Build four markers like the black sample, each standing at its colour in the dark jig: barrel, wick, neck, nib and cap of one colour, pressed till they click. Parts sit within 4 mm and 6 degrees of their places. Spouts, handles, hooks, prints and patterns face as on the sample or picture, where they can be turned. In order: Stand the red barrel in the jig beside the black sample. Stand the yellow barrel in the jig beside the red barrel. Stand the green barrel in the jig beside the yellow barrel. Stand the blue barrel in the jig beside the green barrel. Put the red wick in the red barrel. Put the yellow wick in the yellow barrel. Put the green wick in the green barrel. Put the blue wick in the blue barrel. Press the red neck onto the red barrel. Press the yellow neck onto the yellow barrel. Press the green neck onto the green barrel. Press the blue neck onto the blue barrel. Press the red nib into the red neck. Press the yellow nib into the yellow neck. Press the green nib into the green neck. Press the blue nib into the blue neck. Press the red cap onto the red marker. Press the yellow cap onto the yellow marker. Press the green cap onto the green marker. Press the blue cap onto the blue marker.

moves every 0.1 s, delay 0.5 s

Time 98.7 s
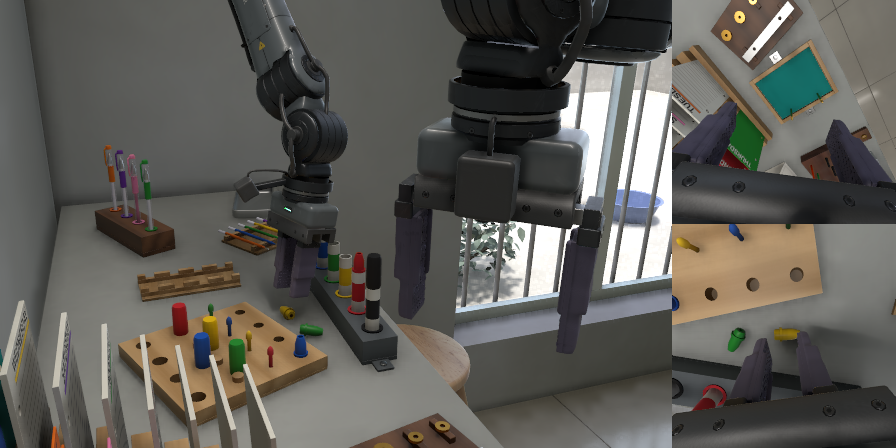C520 R486601459484598486436500577029e461473504 L527555350500600500590500457094e603499400

R500499500493483504500
R499499500492483504500
R500499500492483502500
R499498500492483502500
R499498499492482502500
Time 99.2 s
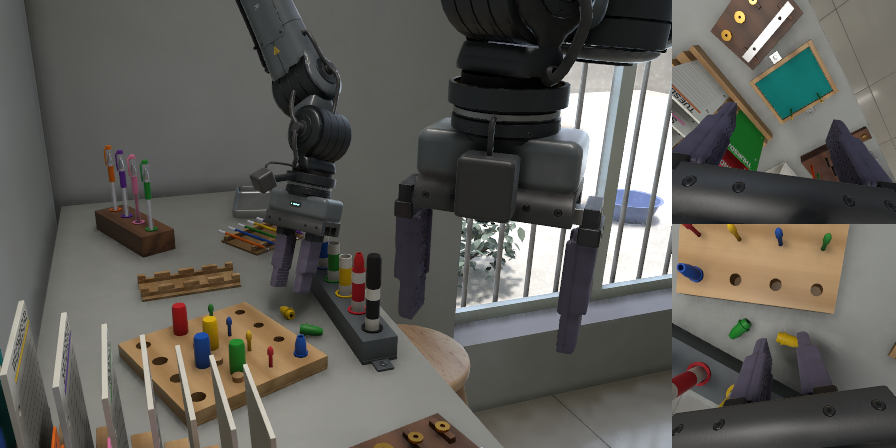C520 R486600459481593469414500551029e461472505 L527555350500600500590500457094e603499400

R500499500492482501500
R499499500492483501500
R499499500492483500500
R500499500492483499500
R499499500492483499500
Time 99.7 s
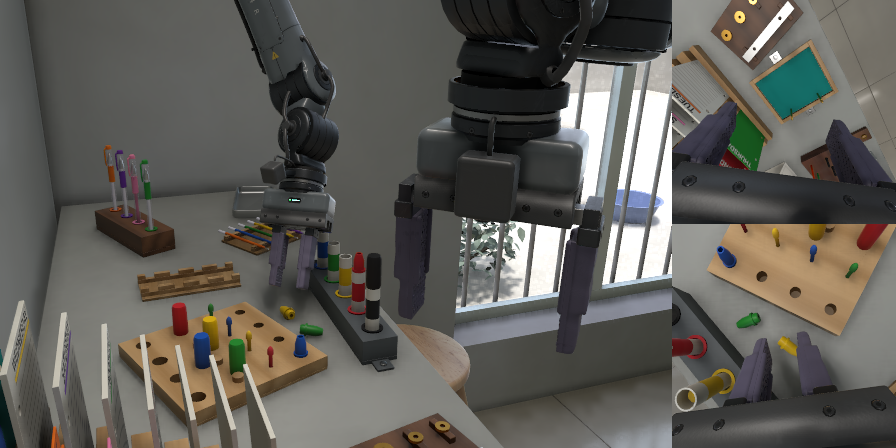C520 R485600459490586451402500520029e461472505 L527555350500600500590500457094e603499400

R499500500492483499500
R500501500492483498500
R500501499493484497500
R500502499494486498500
R500503500495488498500
